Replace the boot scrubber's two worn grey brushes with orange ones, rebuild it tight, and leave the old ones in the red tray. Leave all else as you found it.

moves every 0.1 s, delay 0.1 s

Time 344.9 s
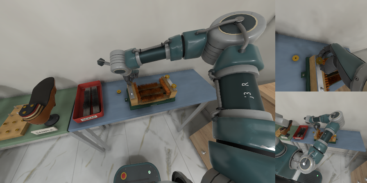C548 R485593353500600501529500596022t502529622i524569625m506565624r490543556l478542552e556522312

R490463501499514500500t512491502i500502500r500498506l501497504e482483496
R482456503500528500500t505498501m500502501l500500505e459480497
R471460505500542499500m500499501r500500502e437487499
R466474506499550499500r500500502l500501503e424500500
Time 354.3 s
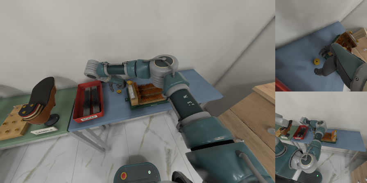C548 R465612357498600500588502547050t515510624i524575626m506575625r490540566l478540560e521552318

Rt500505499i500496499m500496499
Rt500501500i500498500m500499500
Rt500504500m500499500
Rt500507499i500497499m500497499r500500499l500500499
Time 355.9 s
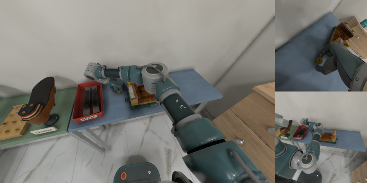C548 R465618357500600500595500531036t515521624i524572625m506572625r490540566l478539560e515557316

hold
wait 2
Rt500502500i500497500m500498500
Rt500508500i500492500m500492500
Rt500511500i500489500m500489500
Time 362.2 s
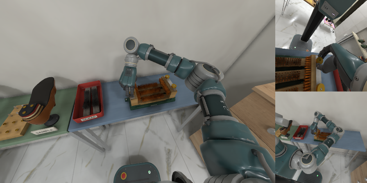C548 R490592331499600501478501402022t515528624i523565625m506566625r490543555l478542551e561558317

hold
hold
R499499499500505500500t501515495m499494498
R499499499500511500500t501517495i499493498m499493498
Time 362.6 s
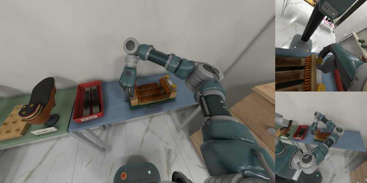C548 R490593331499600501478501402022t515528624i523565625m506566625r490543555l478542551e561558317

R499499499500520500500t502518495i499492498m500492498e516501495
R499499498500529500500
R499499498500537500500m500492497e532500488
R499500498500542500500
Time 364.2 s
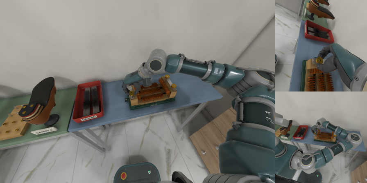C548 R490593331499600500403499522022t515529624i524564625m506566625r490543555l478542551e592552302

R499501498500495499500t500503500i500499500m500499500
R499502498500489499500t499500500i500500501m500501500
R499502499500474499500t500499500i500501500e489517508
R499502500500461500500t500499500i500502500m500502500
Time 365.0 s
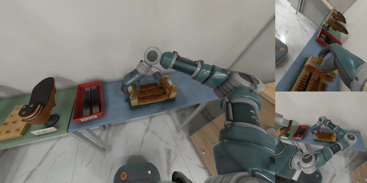C548 R490593331499600500403499476029t515525624i524569626m506569625r490543555l478542551e586558306

R499500498501500499500r500498504l500499504
R494501492502500494500l500499503
R487501483503500488500i499500500r500499506l501498505
R481501482503500488500r500499504l500500503
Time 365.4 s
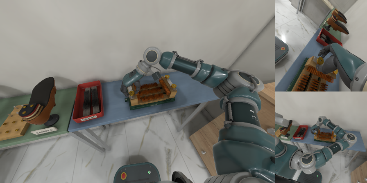C548 R489594330502600501403502476032t515523624i524570626m506570625r490541559l478541554e585557307

R478501488502500493500l500500502
R479500499t500506499r500500502l500500502
R481500510t498508499r500500502
R489500518t495508499r500500502
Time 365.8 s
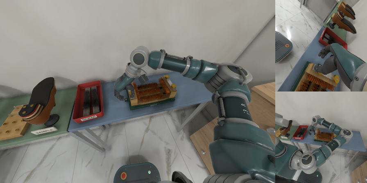C548 R482594326514599504404514476037t519518625i523570626m506570625r490540563l478540557e576554312

R499500523t491505499
R511500519t491500500l501499501
R519500510t493496500
R521500498t496493501
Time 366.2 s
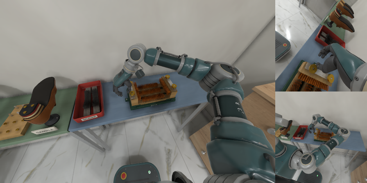C548 R481594333513599504404514476024t514531623i523570626m506570625r490540565l478540559e574554313

R517500488t500493501
R508500481500500499500t503493502
R499500477t507495501
R488499481t508499501e497497502
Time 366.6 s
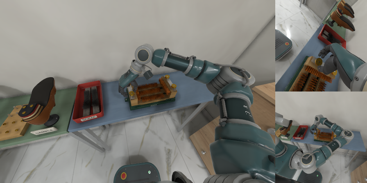C548 R488594330514599505404514476034t507521624i523570626m506570625r490540565l479539559e579555310

R481499488t508504500e489496506
R478499500t505507500
R480500510t502510499
R489500518t497510499
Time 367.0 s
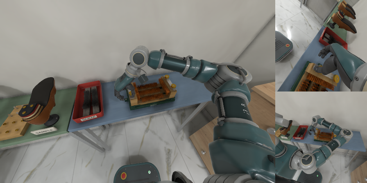C548 R482594326515599504404515476040t520516625i523570626m506570625r490540565l479539559e575554312

R499500522t492508499
R510500518t490501500
R518501510t491496500
R521501499t493491501
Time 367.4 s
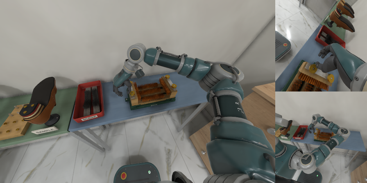C548 R481594333514599504404515476022t518533623i523570626m506570625r490540565l479539559e573554313

R519501489t497488502
R510500481t502487502
R499499476t507491502e507497497
R488499481t508497501
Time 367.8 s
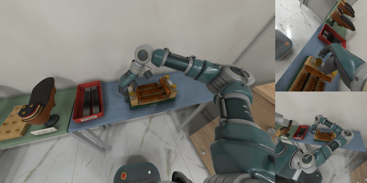C548 R488594330514599505404515476034t507522624i523570626m506570625r490540565l479539559e579555310

R481500488t508502501
R479500500t505506500
R481500510t502508500
R489500518t497510499
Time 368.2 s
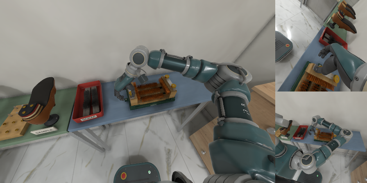C548 R482594326514599504404515476041t520514625i523570626m506570625r490540565l479539559e576554312

R499500522t493509499
R510500520t490504499
R518501512t488496500
R521501500t489491502
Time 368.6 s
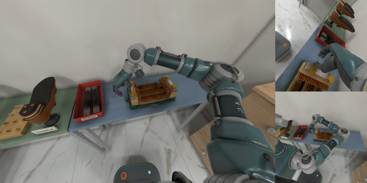C548 R481593333514599504404515476022t521533622i523570626m506570625r490540565l479539559e573554314

R520501489t493486503
R512500480t499485503e516498492
R501500476t506489502
R488499481t508495501
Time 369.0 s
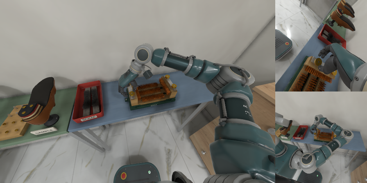C548 R488594330514599504404515476033t505522624i523570626m506570625r490540565l479539559e579554310

R481500489t508501500
R479500500t507506500
R480500509t503511500
R488500518t498513499
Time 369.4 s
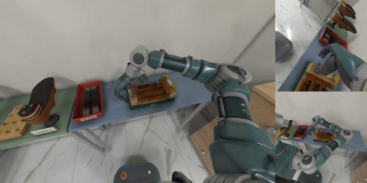C548 R483594326514599504404515476044t519511625i523570626m506570625r490540565l479539559e575554312

R498500523t493513499
R510501521t488510499
R519501514500499502500t486499500
R526499501499500507500t487493501
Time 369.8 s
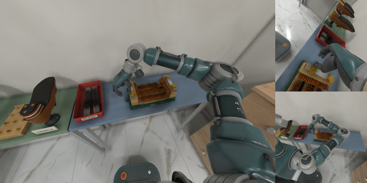C548 R481594333514599504404515476022t523534622i523570626m506570625r490540565l479539559e573554314

R528497491498500513500t490486503e539513478
R521497488497500511500t496484503e530510482
R510499492t503486503e514505491
R500500498500500501500t505495501e503502498
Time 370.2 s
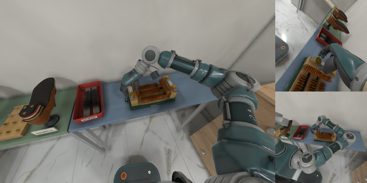C548 R490593331501600501403502476030t507526623i523570626m506570625r490540565l479539559e585558307

Rt506500501
Ri500501500m500501500r500500501
R500499501t503501500i500502500m500502500
R501498502
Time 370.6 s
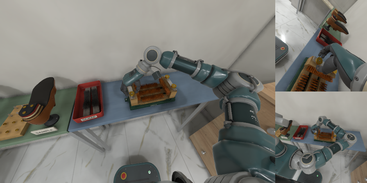C548 R490593331500600501403501476034t514521625i523571626m506571625r490540565l479539559e586558306

R500495503
R500493503
R499490501
R499488500500500500500
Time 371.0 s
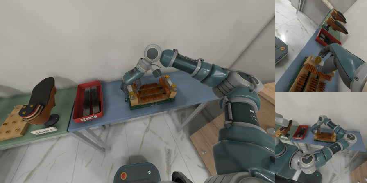C548 R490591332500600501403500476036t515522625i523572626m506572625r490540566l479539559e585558307

R499489496
R498494493
R498498494
hold
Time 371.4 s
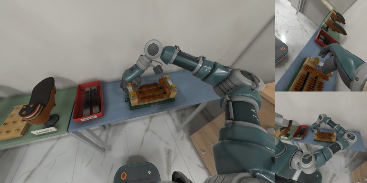C548 R490587331500600501403500476036t515521625i523572626m506572625r490540566l479539559e585556307

hold
R499505498499500501500
R499511497
R499514497
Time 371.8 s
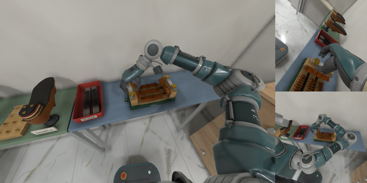C548 R490588331500600501403500476036t515521625i523572626m506572625r490540566l479539559e585557307

R499513498
R499509499
hold
hold
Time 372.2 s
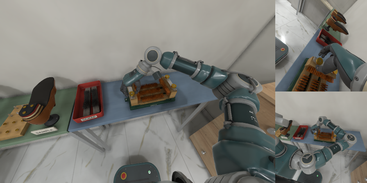C548 R490593331499600500403499476036t515521625i523572626m506572625r490540566l479539559e586560306

hold
Rt500503500i500498500m500499500
R499499500t501509498i500495499m500496499r500500499l500500499
Rt500501500i500499500m500498500r500500501l500500501
R499499499500499500500
Rr500500501l500500501
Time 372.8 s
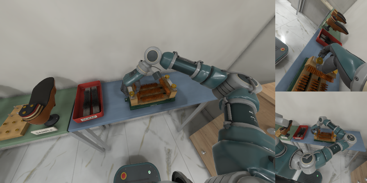C548 R490593331499600500403499476029t515526624i523569625m506570625r490540566l479539559e586560306

hold
R499500499
R499500499500496500500
R499500499500489500500
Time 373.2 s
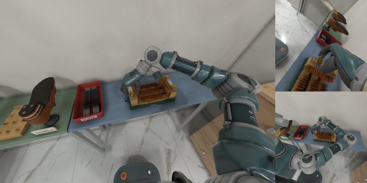C548 R490593331499600500403499475032t515523625i523571626m506570625r490540567l478539560e585560306

R499500499501474499500e482500511
R499500499501460499500
R499500500500453500500
R499500499499451500500
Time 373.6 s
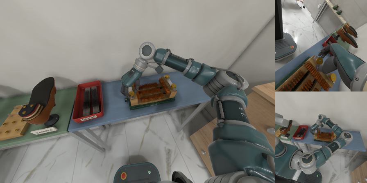C548 R490593331500600501422500437032t515523625i523571626m506570625r490540567l478539560e579560310

R499499499500451500500e457498517
R499499499501451500500e459486515
R499500499501451499500e463472512
R499500499500455499500
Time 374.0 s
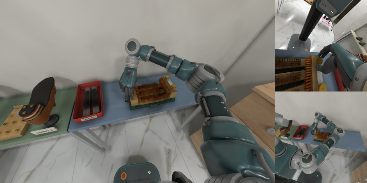C548 R490593331499600501481500402032t515523625i523571626m506570625r490540567l478539560e562559317

R499499499500471499500
hold
R500499499500498500500
hold
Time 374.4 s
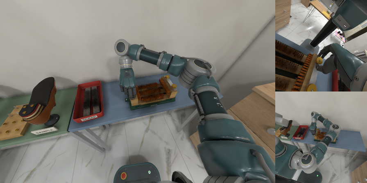C548 R490593331500600500516500401032t515523625i523571626m506570625r490540567l478539560e553554319

hold
R499500499501501500500t500504500i500496500m500497500
R499501499501502500500t500506500i500494500m500495500
R500501499500503500500i500494500m500495500
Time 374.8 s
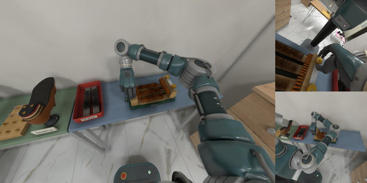C548 R490593331499600501515501401029t515525625i523569626m506569625r490540567l478539560e553554319

R499500499500506500500t500503499i500499499m500499499r500500499l500500499
R499500499500518500500t501510497i500497498m500498498r500500498l501501498
R499500498500530500500t502518495i499493498m500493497r500500497l501500497
R500500498500542500500t503522493i499490497m500491497r500500497l501500497
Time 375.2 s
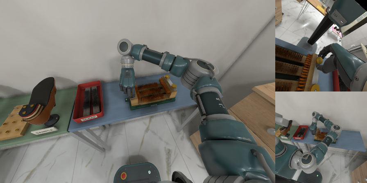C548 R490594331500600501497501400023t514527624i524566625m506566624r490540565l479539559e556554318

R500500498500550500500r500500497
R500500498500553500500t503522493i498490497m499490497r500500497l501500497
R499499498500554500500t504522493r500500497
R499499498500554500500r500500497l500500498
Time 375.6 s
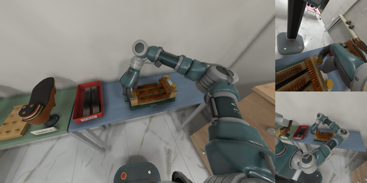C548 R490594331500600501434501425021t513528624i524564625m506565625r490540561l479539555e571557314

R499500498500553500500r500500497l500500498
R499500498500551501500
R499500498501548501500
R498499498501545500500r499501498l500501499
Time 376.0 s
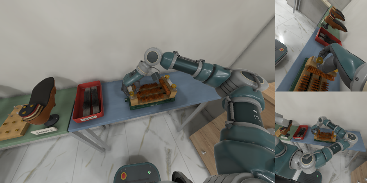C548 R490594331500600500400500490021t514528624i523564625m505565625r491540558l479539553e587556306

R498499498500541500500e509430485
R498500498500540500500e500412486
R500499499500543500500t506523492i499492498r500502499l500501499
R500499498500543500500e487459496
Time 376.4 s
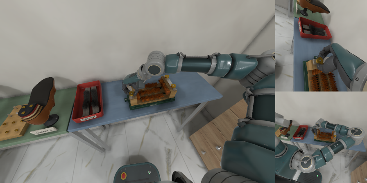C548 R489593331500600500411500545021t513528624i523564625m505565625r490541557l479540552e590538301

R499500499500542500500
R499500499501544499500
R498500499501547499500t506521493m500489495r500501499l500501500e466485516
R499500499500551499500
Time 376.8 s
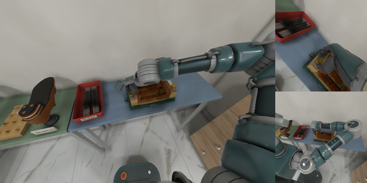C548 R490594331499600500454500589021t513530623i524564625m506566625r490542556l478541551e584526302

R499500500500553499500e449483518
R500500500500554498500
R500499500500555498500t511520494m500487495e446491514
R501499500500555499500
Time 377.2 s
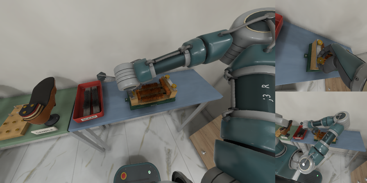C548 R490594331498600500526501597020t509530623i525563625m506567625r490543556l478542551e566520309

R502499499500555499500e454495507
R500499499500554499500t515520494i498491497e456491503
R498499500500555499500
R497499502500555500500t517518495m500496499e468497500
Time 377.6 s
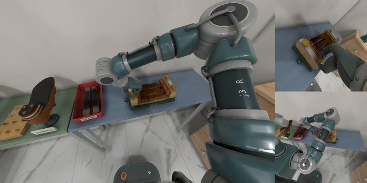C548 R490594330499600500586501552017t508531623i524565625m506561623r490543556l478542551e547517312

R497500503500549500500t516516495m500497499e472490495
R498500501500540499500t515516496i497491497e465470482
R499500501500534500500t514514496i497492497e458460472
R499499503501531500500i497490497m500497499e457465471
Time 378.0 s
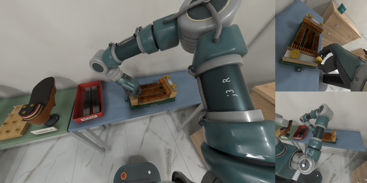C548 R490594330500600499599500490017t509531623i524565625m506561623r490543556l478542551e534512309

R500498505502520501500t513511497m499500500e474482482
Rt514511497i498489497e491494493
Rt508511497i499492498m500498500
Rt508513497i499491498m501497500
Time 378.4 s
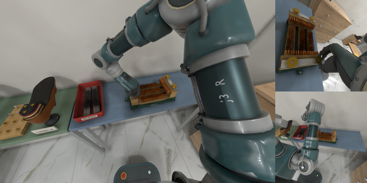C548 R490594330500600500595500468015t508533622i524565625m505561623r490543556l478542551e523502301

hold
R500499504501496500500t510507499i499494499m500500499r500499502l500499501e504502503
R500500504501488500500t509497501i499500500m500506501r500498506l501499503e510505507
R500500504500471501500t509490502i500504500m500509502r500499506l501498507e520507510
